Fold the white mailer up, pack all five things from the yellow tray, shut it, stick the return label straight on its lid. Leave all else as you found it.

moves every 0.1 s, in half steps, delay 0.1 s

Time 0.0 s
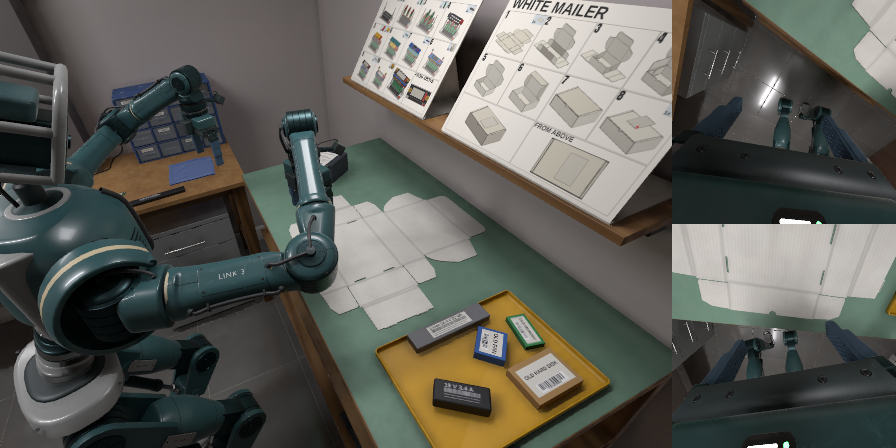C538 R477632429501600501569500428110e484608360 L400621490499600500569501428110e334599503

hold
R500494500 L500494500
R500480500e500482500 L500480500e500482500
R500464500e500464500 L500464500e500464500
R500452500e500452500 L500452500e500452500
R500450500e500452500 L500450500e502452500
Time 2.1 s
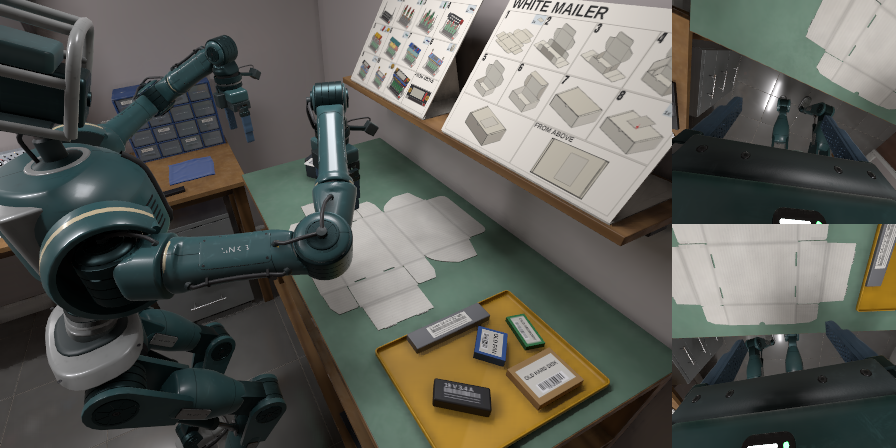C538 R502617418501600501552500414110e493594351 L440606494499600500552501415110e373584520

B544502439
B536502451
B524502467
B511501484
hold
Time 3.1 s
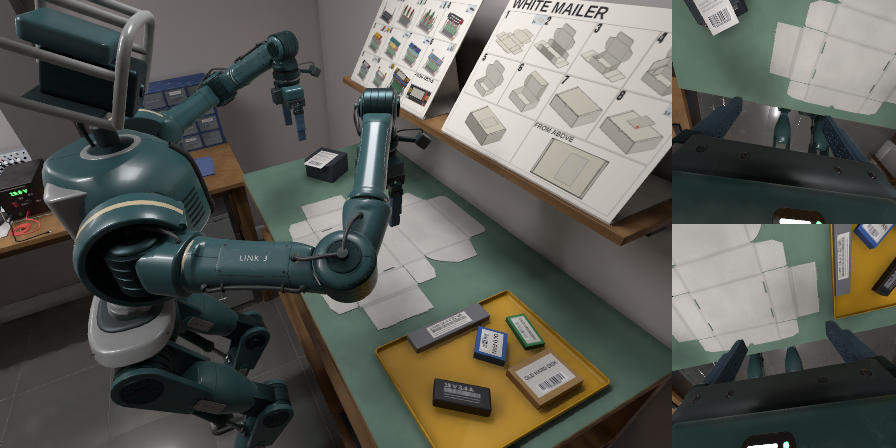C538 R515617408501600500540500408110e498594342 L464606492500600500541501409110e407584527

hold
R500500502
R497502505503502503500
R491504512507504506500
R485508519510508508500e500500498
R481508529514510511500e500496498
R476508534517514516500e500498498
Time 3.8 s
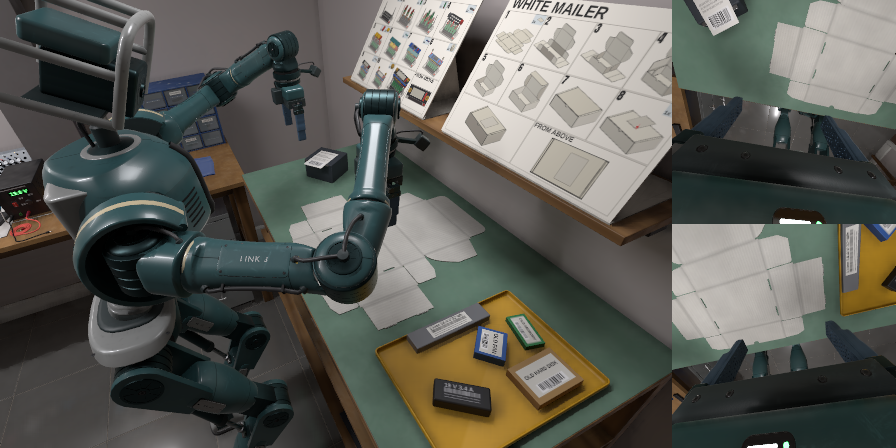C538 R513618412496600506536507407110e498594342 L464606492499600500541501409110e407584527

R468506540520518521500e500500498
R463504547521522527500e500500498
R457500554524526532500e500500498
R454494559524530538500e499502494
R451488563525534545500e499504494
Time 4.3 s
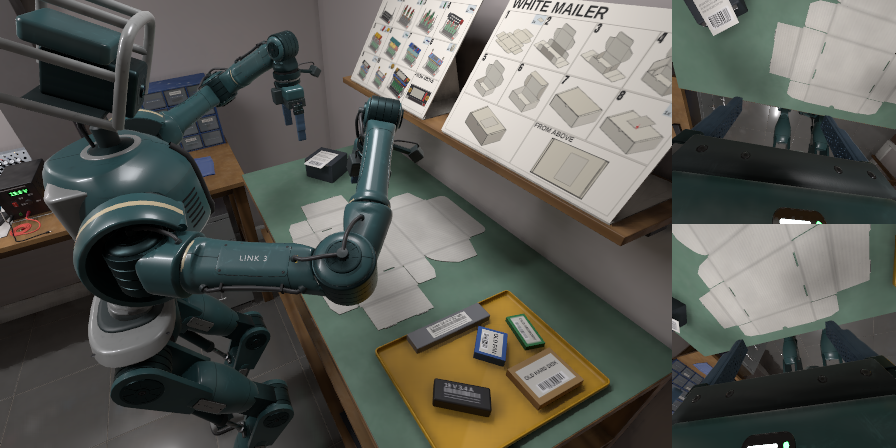C538 R504619424477594526514530406110e498594341 L464606492499600500541501409110e407585527

R451478565524540550500e499504494
R452468567522544558500e499506494
R458458568522548568500e499506494
R468448569518552576500e498506489
R483440568514556585500e498510491
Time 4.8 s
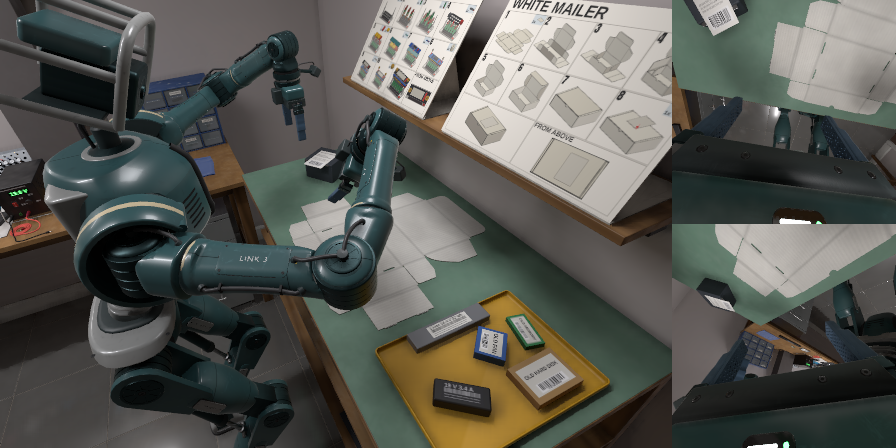C538 R491610443449562560453538420110e498595340 L464606492499600500541501409110e407585527

R500432566510560592500e499506494
R523430563506560600500e498508491
R545434557503562607500e499508494
R571442551501562615500e498510491
R594458539500562621500e497508487
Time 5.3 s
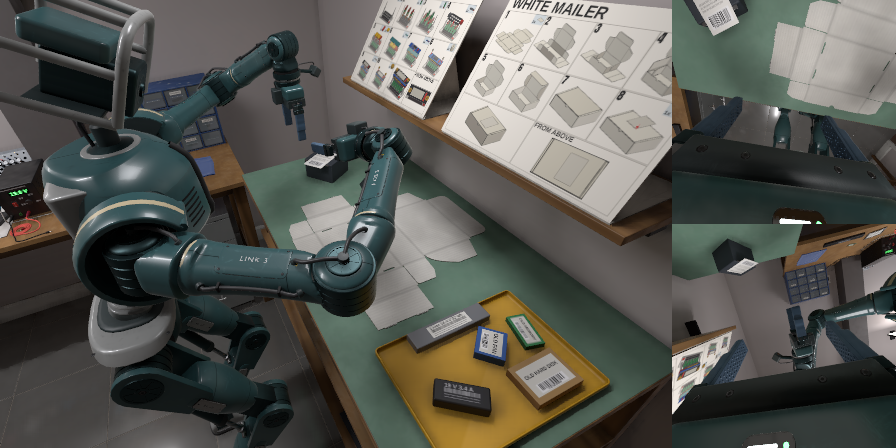C538 R498593458457512589412470462110e498597338 L464606492499600500541501409110e407585527

R615478526498562627500e497506487
R632506513497564633500e497508487
R642536499496564634500e498510491
R643566483496566634500e498508491
R619574482495564605500
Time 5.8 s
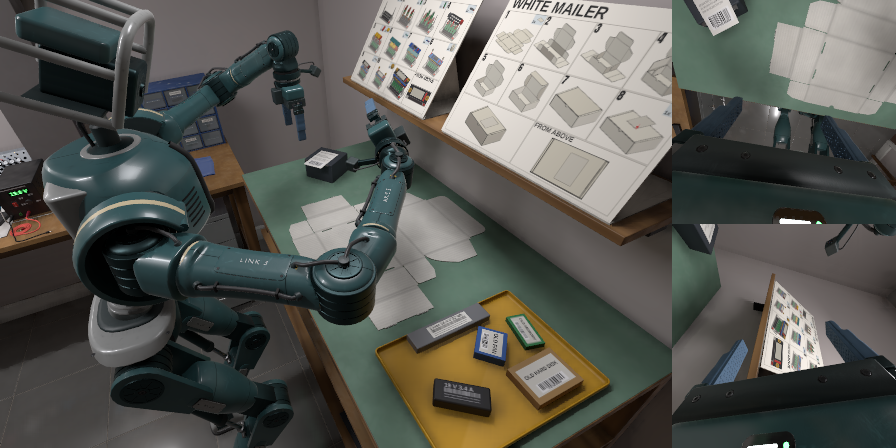C538 R527595462507495600477403497110e497598336 L464606492499600500541501409110e407584527

R572550498487554550500e503480513
R531518515474544504500e508466528
R515506516466538486500
R513502505465538482500
R513500495467538482500
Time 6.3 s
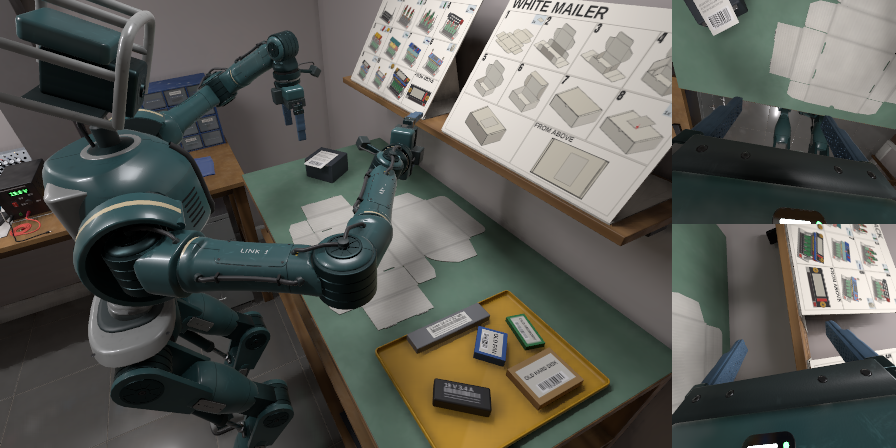C538 R542604462549517586507401515110e498590343 L464606492499600500541501409110e407584527

R514496485473540492500
R523492472487548513500e497454532
R537504455505562542500e496460534
R547530439520572564500e498478534
R540552433528578574500e500496529
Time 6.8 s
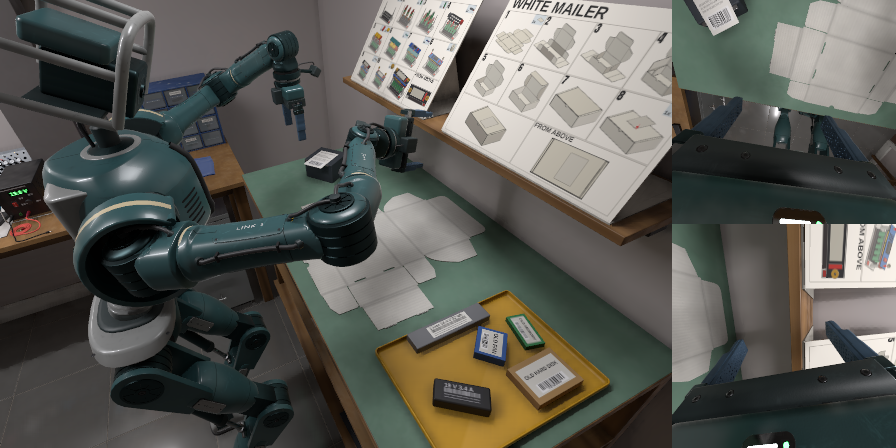C538 R549604455576536554530407520110e498580351 L464606492499600500541501409110e407584527

R526564432528578574500e500502527
R511586433528576574500e502520517
R511632412526582584500e506544510
R508506494500498500500 B500500500
R510506492502498500500 B500500500
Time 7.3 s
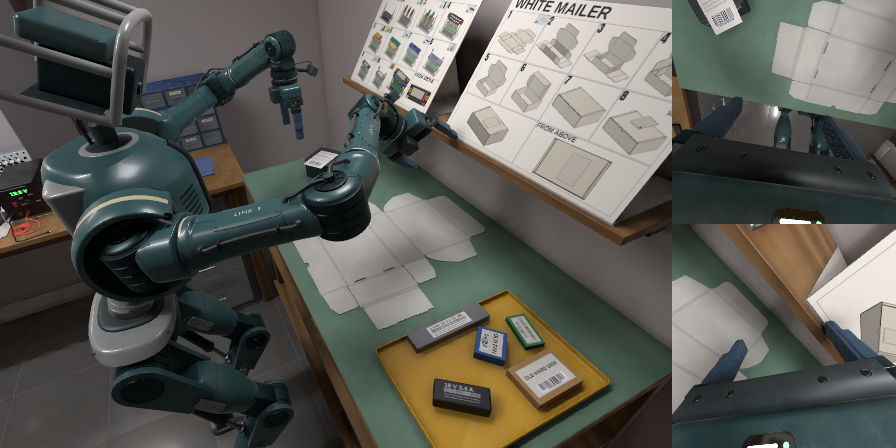C538 R551608450574559532566427481110e498579357 L462606494500600500541500409110e406584528

hold
hold
hold
R497522487504514517500 L529530500498500500497e505490497
R493540478504524526497 L558562499498500500494e512484492
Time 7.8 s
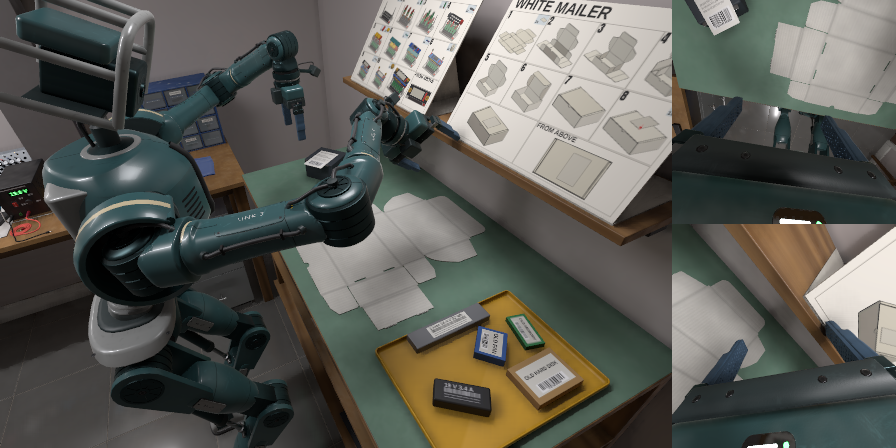C538 R552608449574559533566427481110e498579357 L464606493500600500541500409110e407584527

R490560471505530532500 L570578499498500500500e523484487
R486580462504532538495 L570576499498502498497e528500486
R480598450503536544505 L572576498498502498500
R505498497502500500514 L495490495502500500497 B500500500
R520476511502492492500 L469464499502498502500
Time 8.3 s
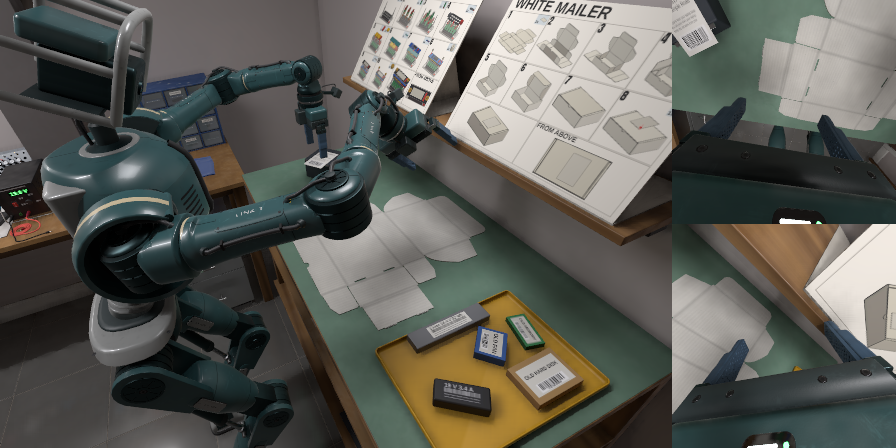C538 R550612445571566526571436470109e498580357 L480624493500600498540499408098e412583525

hold
hold
hold
R487482505500496498503 L514516501
R461492491501502504503 L526532502498500500503
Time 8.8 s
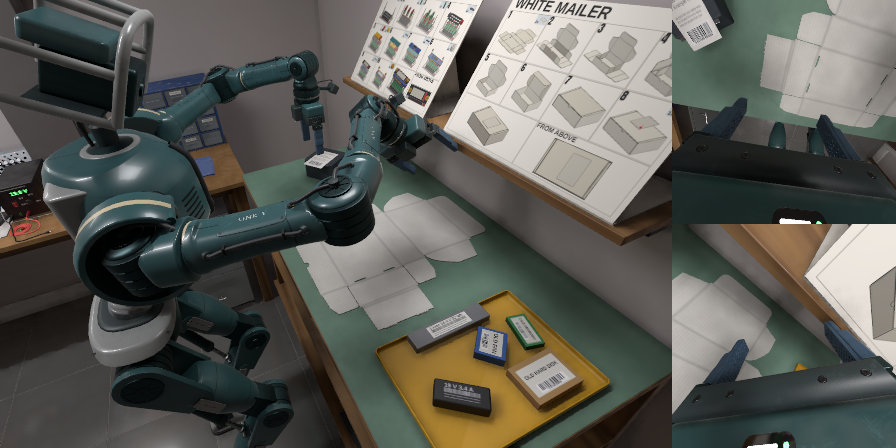C538 R550610446571565526570436469108e498579358 L475618493500600499541499409098e410582525

R448522474501510515496 L531538501
R456538466503518521495 L529536498500502500495
R474542470504522526500e502508492 L531534501500502498500
R489546477503522525500 L531536501498500498500
R500548480502524527500 L531534501
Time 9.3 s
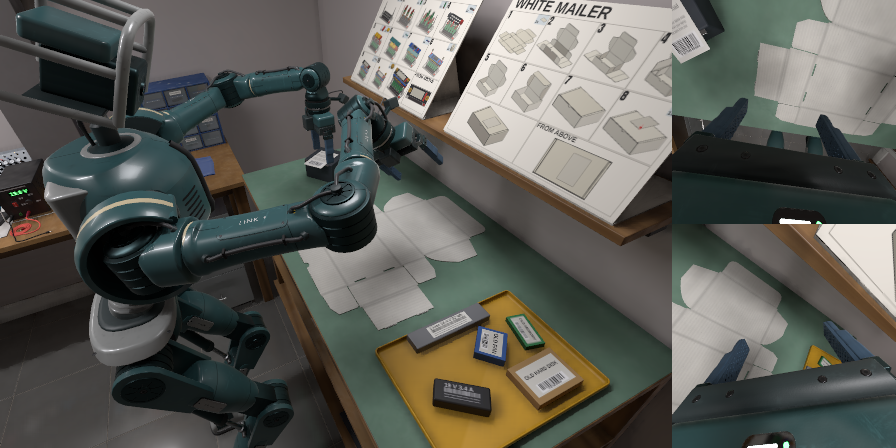C538 R541617439561577517574451455104e499581355 L484628494500600498541498409096e416586523

R502548480504524528496 L531536501498500500500
R504544480504524526500 L533534501
R504546480504524526500 L531534501498500500503
R504544480504524528500 L531534499
R502546480504524528497 L531534501500500498495
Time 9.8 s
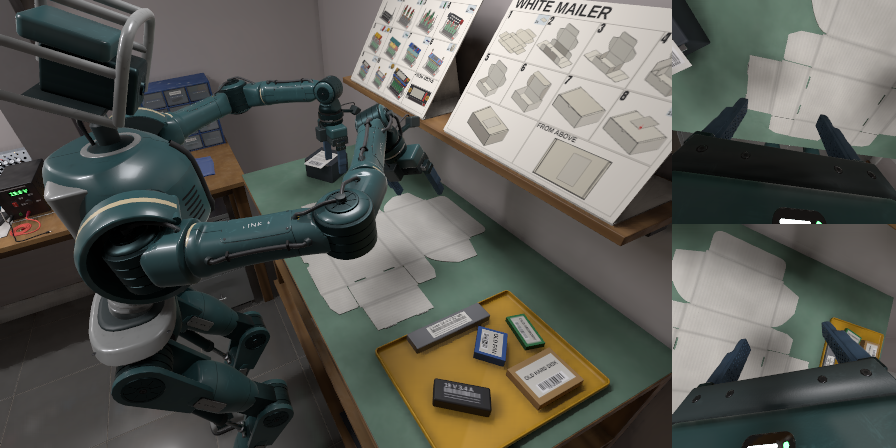C538 R541628434546588509573469439100e499587357 L491637494500600496541497409099e421590520

R502544480504524526500 L531536499
R502544482504526526500 L531534501498500498500
R504544482504526528500 L531536501
R504546482504524528496 L531534501
R504544482504524526500 L529534498
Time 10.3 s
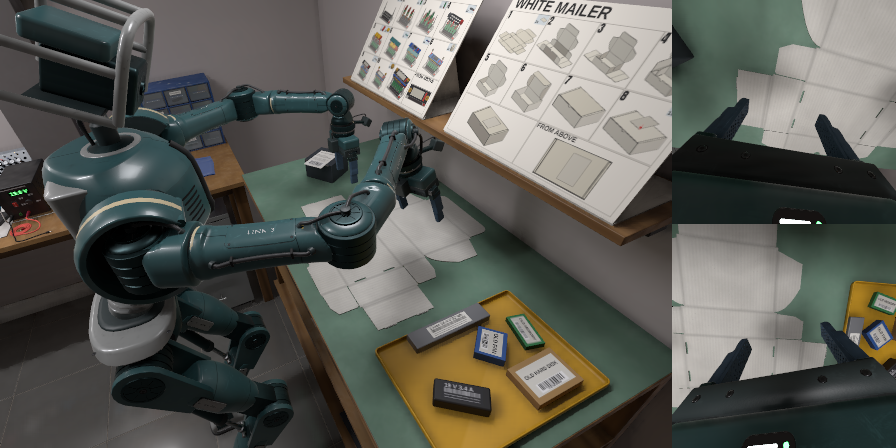C538 R542640429524597504562488422094e499594358 L499646494501600496541496409093e427595515

R502542482504524526500e499518506 L531534499498500500500
R502542484504524526500e498516508 L531534501498500498503
R504540484505524524500 L528534502
R500526490502516517500 L518522500500502500496
R501510496501506506503
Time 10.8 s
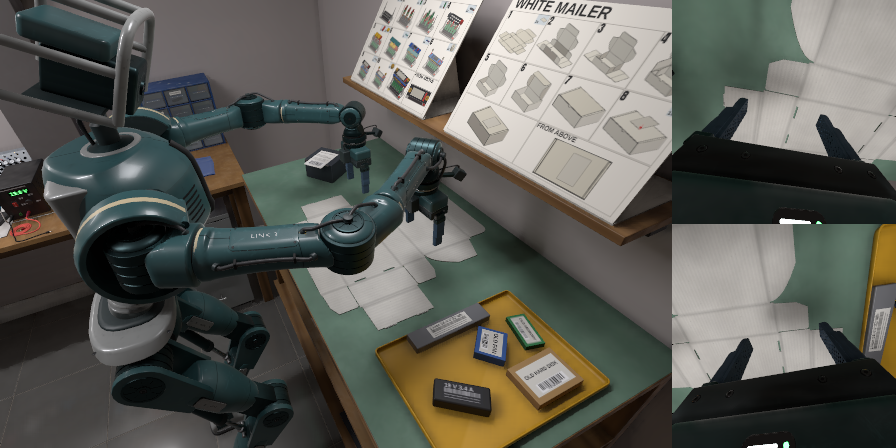C538 R543651425503600505545504411093e499598360 L507654494502600495540495409096e432599510

hold
R500500500500498500495
hold
R500500500500500500500
hold
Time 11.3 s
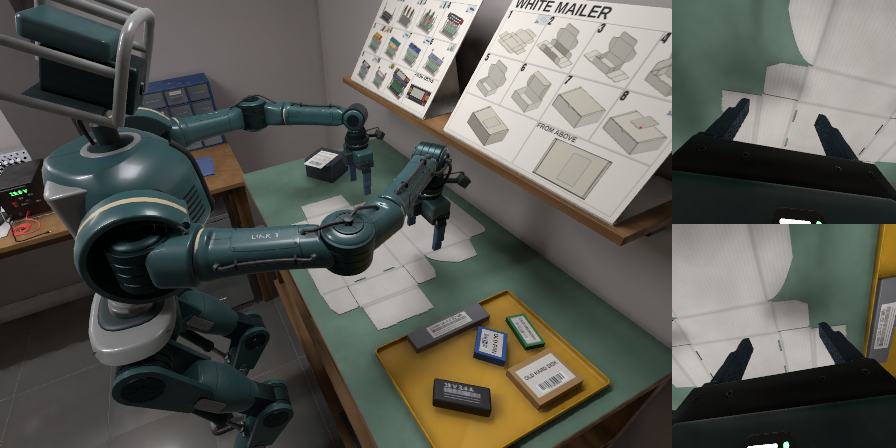C538 R543651425501600505544504410091e499598361 L507655494502600495540495408092e432599510

hold
R488538489500502502500 L500534500500498498500
R478574481499506504500 L500568498498498498500e496528499
R475594476499506506500 L498584498e501536494
R480586481501506504500 L500572498e504530491
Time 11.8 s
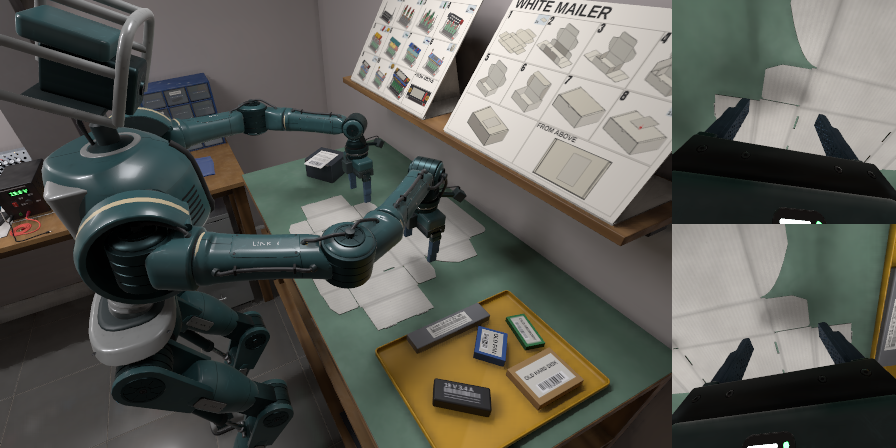C538 R539663422499600505541505409091e498605357 L507666494503600494541494409092e432603509

R486578489 L500562498
R495566495 L500552500
R500548500 L500538500
R500530500 L500524500
R500514500 L500514500
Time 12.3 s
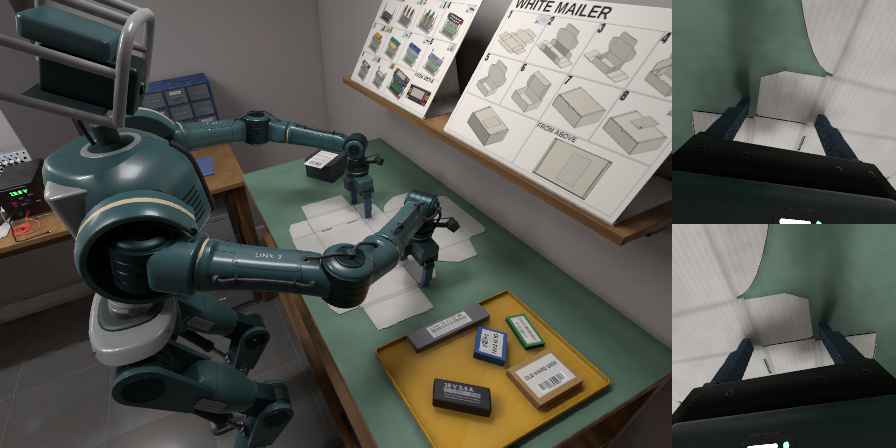C538 R538678420499600506540506409091e497612356 L507676494503600495541494409092e433608507

hold
R500510500500500502500
hold
hold
R495506511 L505508487
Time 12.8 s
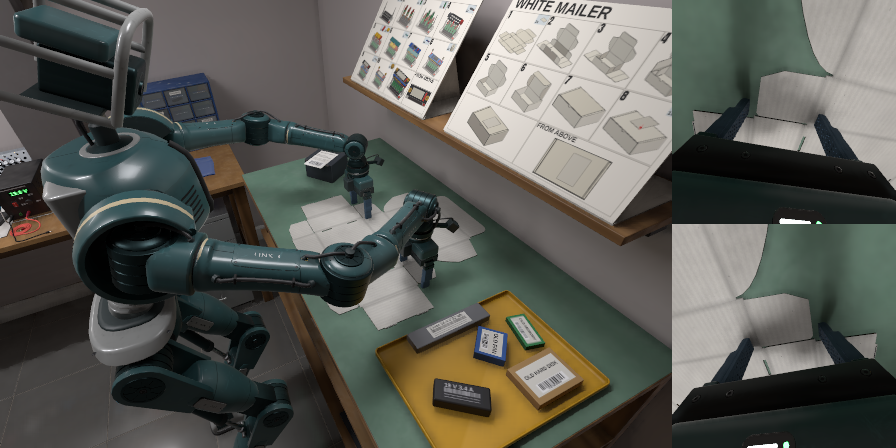C538 R538678420499600504540505409091e497612356 L507676494502600496541495409091e433608507

R491502523 L509502477
R490490524500500502500 L510490476498500500500
R495478515498500500500 L506480483502500500500
R495468513491500496500e503472515 L505470487510502502500
R492468517485498493500 L506470483515502505500
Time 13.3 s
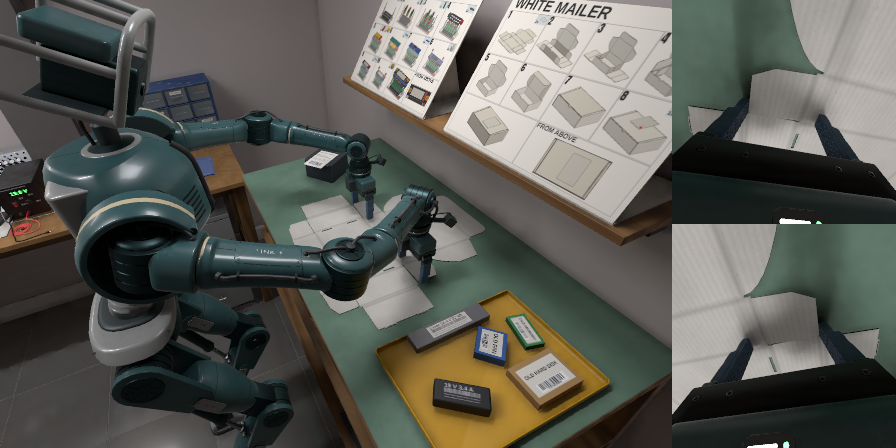C538 R537674423501600498540497408093e497609360 L508673491500600502541502409093e435607505

R489472520479498491500 L509472477521502509500
R489478522481500492500 L509478477519500508500
R496494509496500499500 L505494489502500500500
R501514494517498508500 L497514505483502494500
R505534485530498513500 L493534515470502489500
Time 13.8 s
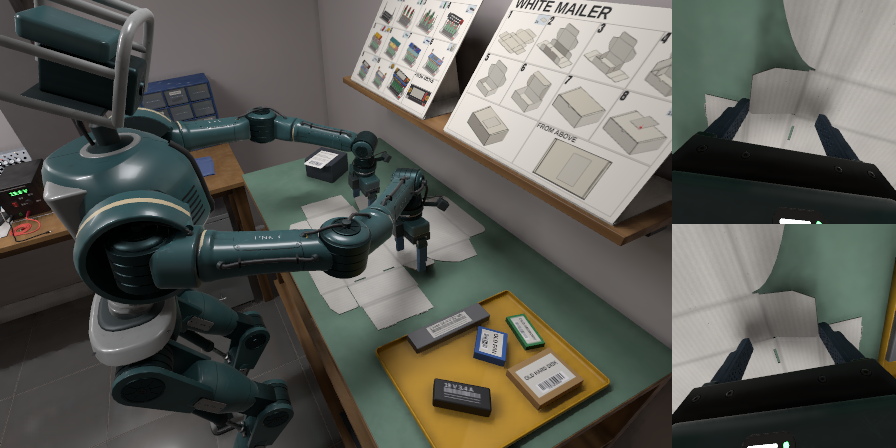C538 R536671424504600491540491409092e497607364 L509670491497600508541509409092e438605501

R507540485532500513500 L493538515468500487500
R503522497524500510500 L499520504476500488500
R496492509515500505500 L504492491485500493500
R492464519511500505500 L508466481489500495500e496482507
R488448524513500507486 L510448476487500495485
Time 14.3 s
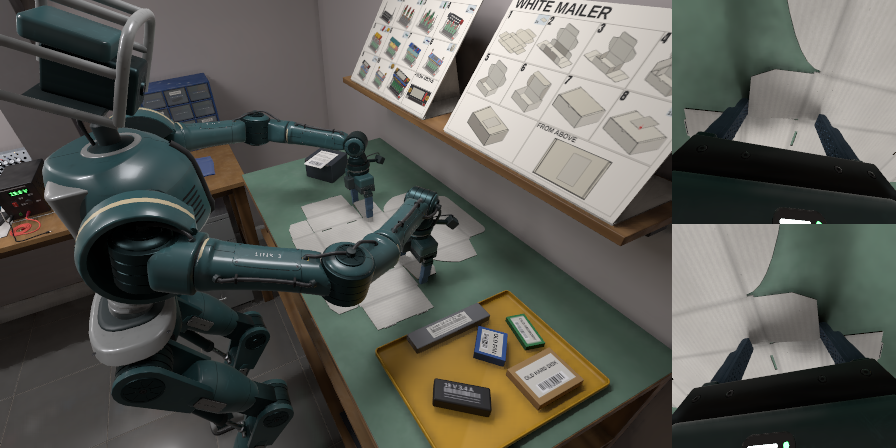C538 R537673423496599510540511409093e497610356 L509672491505599490540489409093e432608508

R485444531515500507500 L513442468485500495500
R481448541517498508476 L517446463485500495471
R479460549515498505500 L519460453485502495500
R478470550515500505480 L522470450485502493476
R478486550517500508500 L522486448483500492500
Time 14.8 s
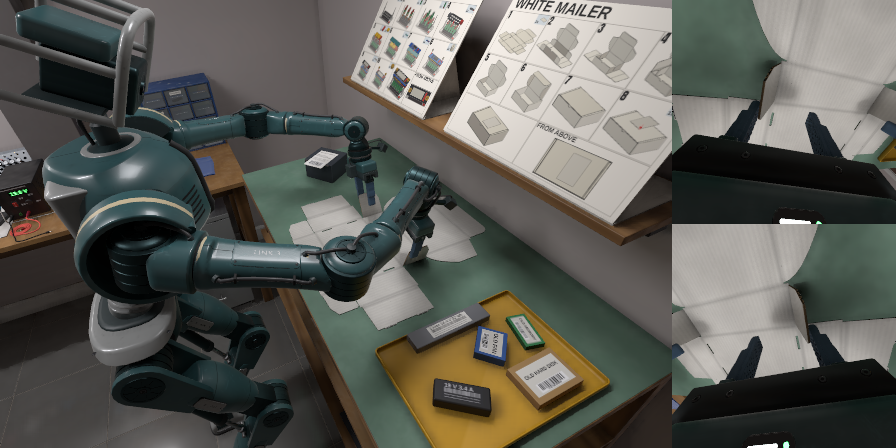C538 R532661433491597522539524411056e498608357 L513660482510597478539475411055e433604508

R481504549517500508480 L521502451483500492481
R482522543515500507500e495514513 L518520457483500494500
R484534535513500505487 L515534462485500495487
R488544526511500505500 L512544474489498495500
R491546521509500504500 L508546481491500496500
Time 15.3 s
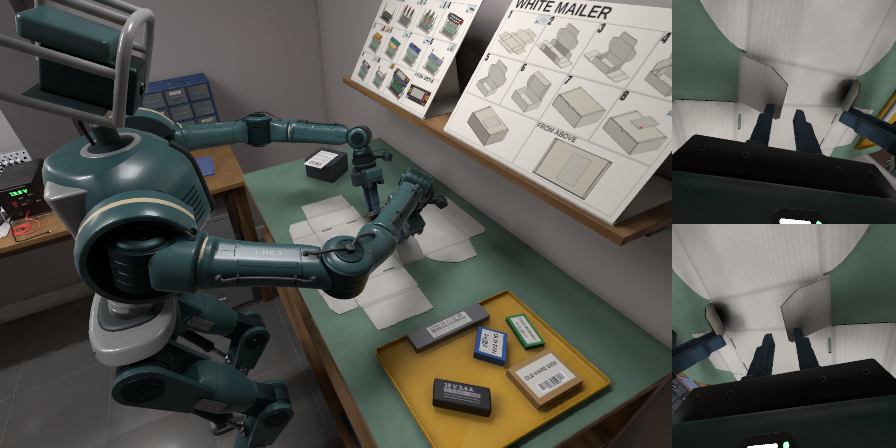C538 R527668444484592535537539416028e496613360 L518667471516592464537461416028e435610504

R497540512 L505540489495500497500
R498532508504500501500 L504532493
R499522504 L501522496
R500508500498500500508 L500508498502500500508
R500478498493500496500 L500476502507500504500e506476501
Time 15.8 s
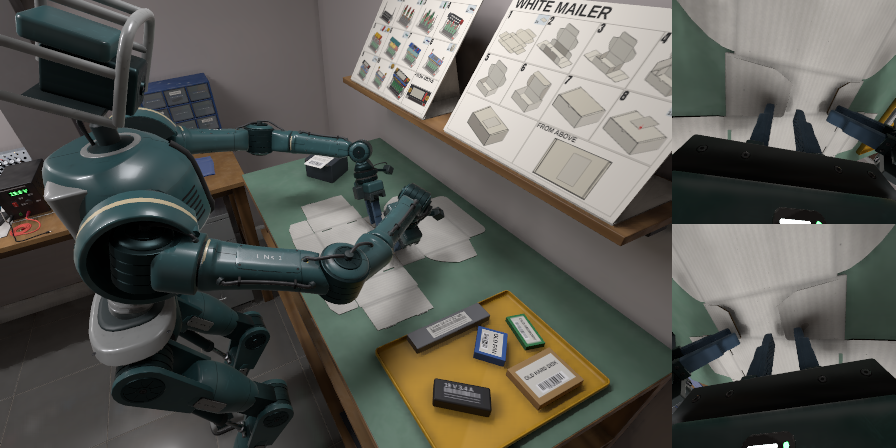C538 R527673445483591537537541416031e495616362 L518672469517591463537459416033e435614502

R504452493485500493519 L499450506513500507517e510458502
R507430485479500491500 L495430515521500509500e512446503
R510430474476500490520 L486432528524500510520e511448505
R514438448474500488500 L473440547526500510500e498448518
R515450423474500488523 L457452564526500512523
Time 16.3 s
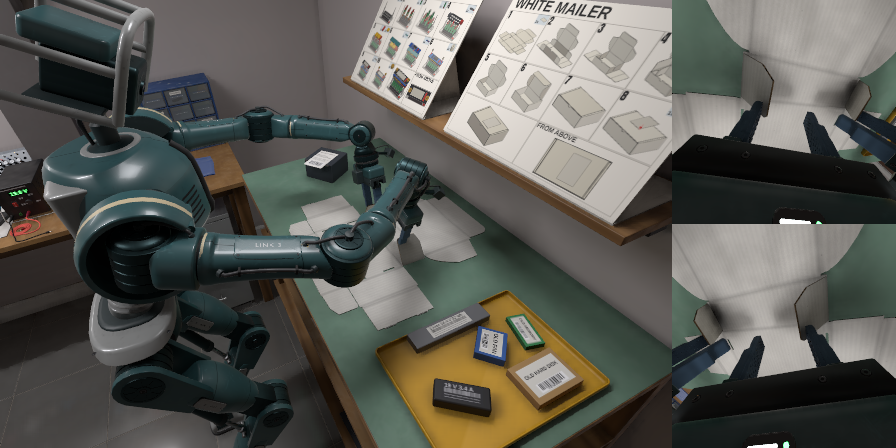C538 R529659439492598520540522411065e498605362 L515657475510597480539478411065e437602504

R498472407477500491500 L435472563522500511500
R480498405483500494518 L416496553517500508518
R473518402488500497500 L409518549511500505500
R475528402492500498500e490506408 L413528550507500504500
R483538404e485504411 L420538554
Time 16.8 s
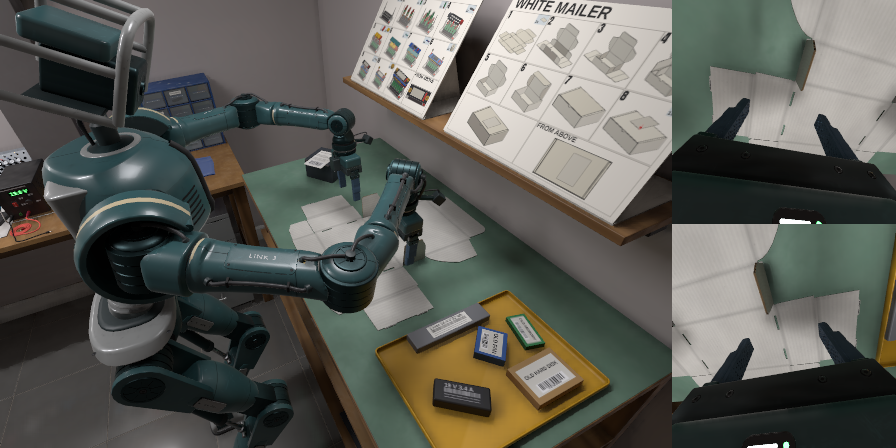C538 R526658414498600506540506409092e498603341 L495657489504600494541493409091e422599519

R492546408498500502500e481508420 L428546558
R495550411e476516425 L432550558
R496546417 L437548553
R496528446 L460530534
R499512479
